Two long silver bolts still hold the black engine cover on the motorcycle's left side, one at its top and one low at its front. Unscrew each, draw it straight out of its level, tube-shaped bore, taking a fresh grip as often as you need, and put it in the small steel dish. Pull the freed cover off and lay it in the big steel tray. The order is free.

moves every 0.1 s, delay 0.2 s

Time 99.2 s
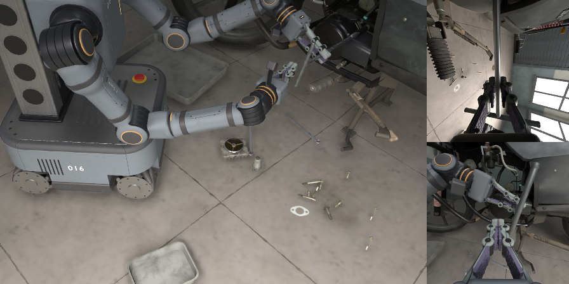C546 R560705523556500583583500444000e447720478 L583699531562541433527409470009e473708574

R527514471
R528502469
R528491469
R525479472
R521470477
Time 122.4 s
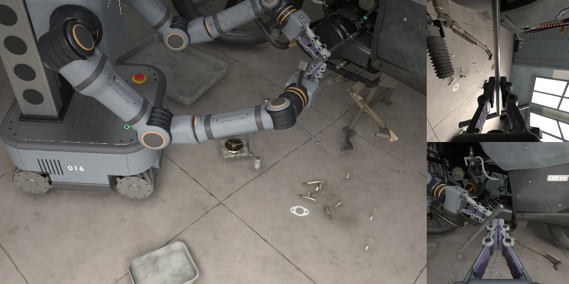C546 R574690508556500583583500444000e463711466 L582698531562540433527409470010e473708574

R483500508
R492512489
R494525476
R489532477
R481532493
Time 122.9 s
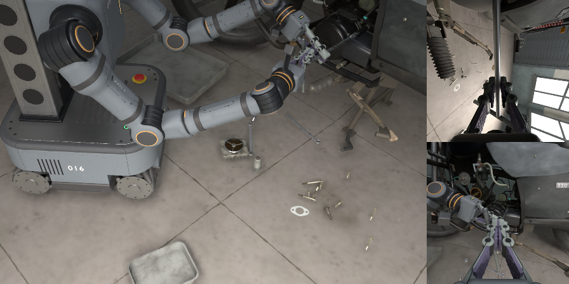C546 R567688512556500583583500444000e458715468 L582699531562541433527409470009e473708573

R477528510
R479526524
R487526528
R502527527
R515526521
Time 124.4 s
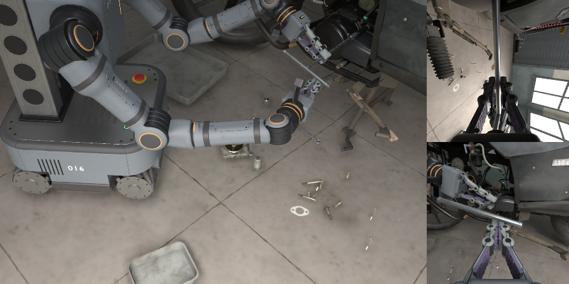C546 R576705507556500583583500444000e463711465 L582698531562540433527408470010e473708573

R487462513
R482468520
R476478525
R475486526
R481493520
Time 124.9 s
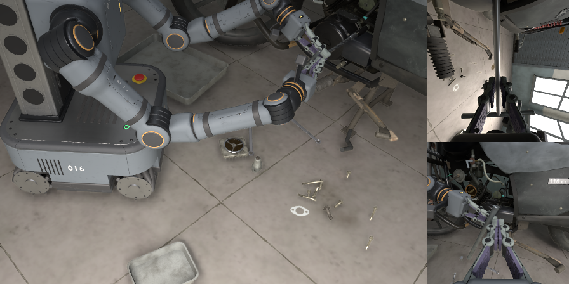C546 R573689509556501583583500444000e463711467 L582698531562540433527408470010e473708574

hold
R496498504
hold
hold
R500507488
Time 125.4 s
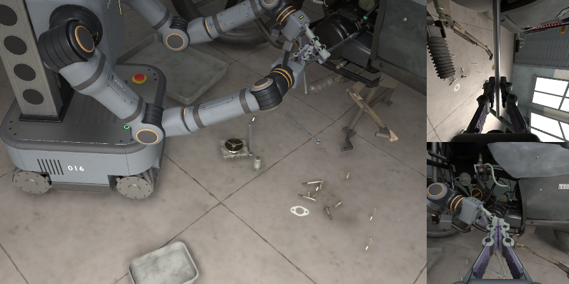C546 R567685516557500583583500443000e459714473 L582699531562541433527409470009e473708573

R501515477
R497526471
R490531476
R481531493
R477528510
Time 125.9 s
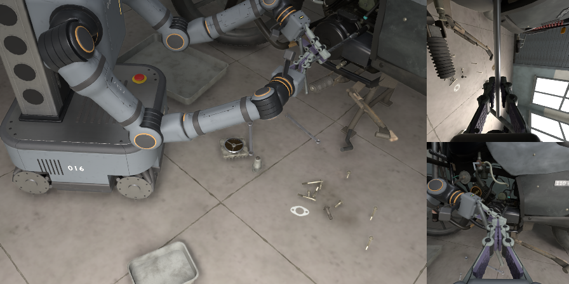C546 R567690510556500583583500444000e458715467 L582699531563541433527409470009e473708573

R479526524
R487527528
R501527527
R515526521
R524521505
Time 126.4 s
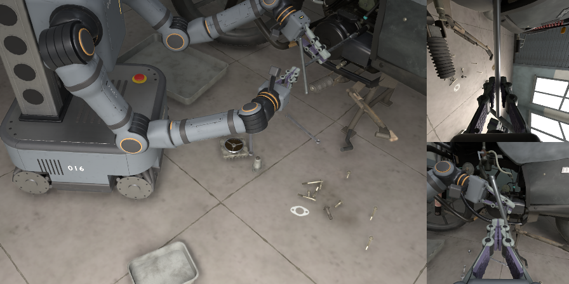C546 R559702514556500583583500444000e448720471 L582699531562541433527409470009e473708573

R527515488
R527505475
R527495471
R525483472
R522474476
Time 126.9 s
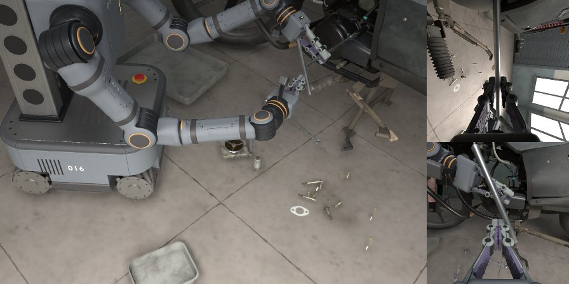C546 R568711515556499583583500444000e455717471 L582699531563540433527409470010e473708573

R516465482
R509461489
R501458498
R494458505
R487462513
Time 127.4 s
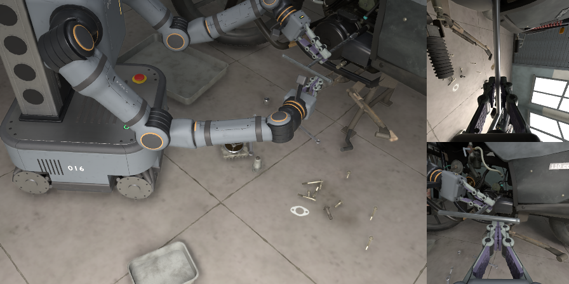C546 R576700505556500583583500444000e464710464 L582698531562540433527408471010e473708574

R481468520
R476478525
R475487525
R483500508
R492512489
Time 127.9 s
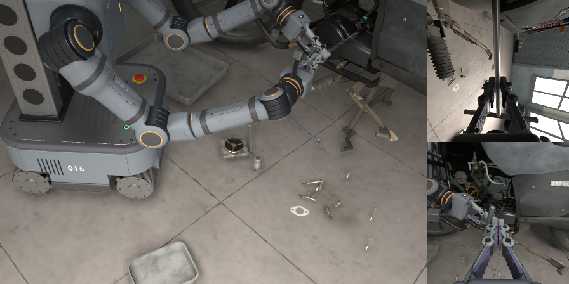C546 R571687511556500583583500444000e462712468 L582698531562540433527408470010e473708574

R494524476
R489532477
R482532493
R477529510
R479526524
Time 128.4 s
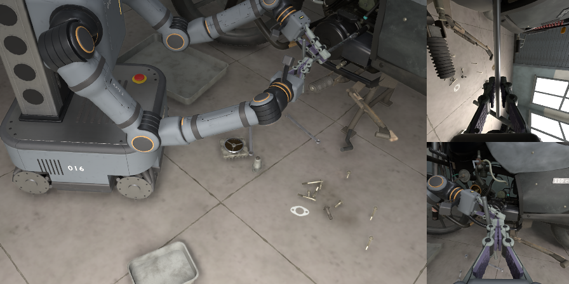C546 R566692508556500583583500444000e456716466 L582699531562541433527409470009e473708573

R486526528
R502527527
R515526521
R524521505
R526516488
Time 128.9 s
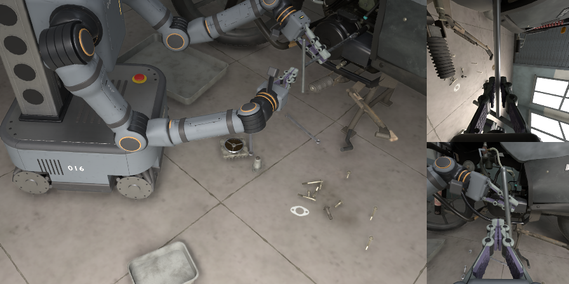C546 R559705516556500583583500444000e447720473 L582699531562541433527409470009e473708573

R527506475
R528496470
R526482472
R522473476
R515465483
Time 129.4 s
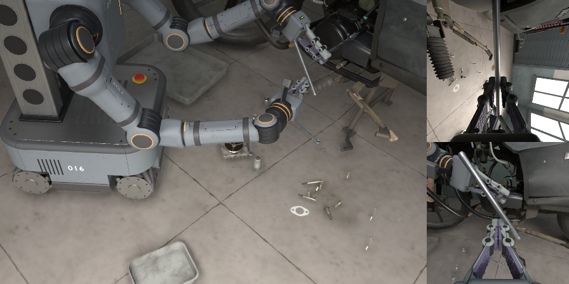C546 R571711511556500583583500444000e459714467 L582699530563540433527408470010e473708573

R509461489
R501458498
R495458505
R487462514
R481468520
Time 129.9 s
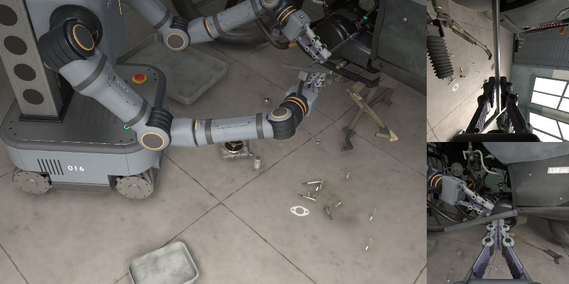C546 R576698505556500583583500444000e464710464 L582698531562540433527408471010e473708574

R476478525
R475486526
R481493520
hold
hold
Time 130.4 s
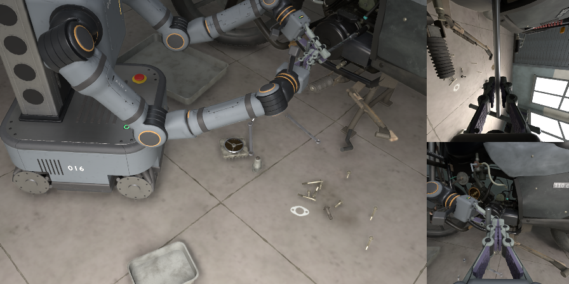C546 R569686513557500582582500443000e460713470 L582698531562540433527409470010e473708574

hold
hold
R501507489
R501515477
R496526471
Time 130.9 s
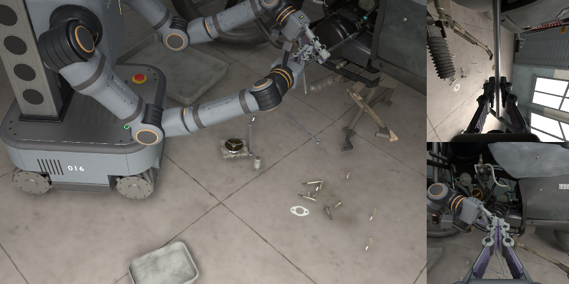C546 R566685516556500583583500444000e459714472 L582699531562541433527409470009e472708573

R489531476
R481531493
R477528510
R479526524
R487527528
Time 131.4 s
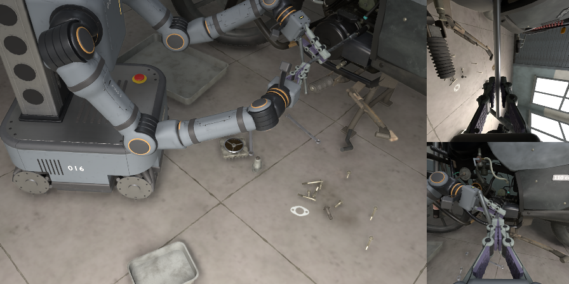C546 R563697508556500583583500444000e451719466 L582699531562541433527409470009e473708573

R502527527
R515526521
R524521505
R527515488
R527505475
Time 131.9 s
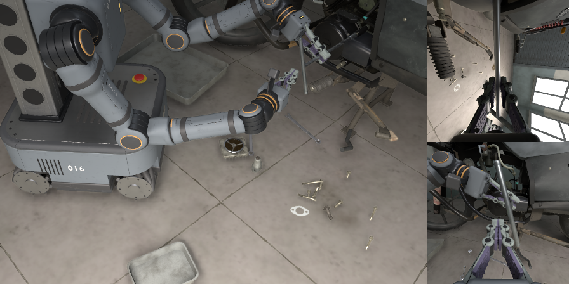C546 R561707518556500583583500444000e448720474 L582699531562541433527409470009e473708573

R527495471
R525483472
R522473475
R516465482
R510461489
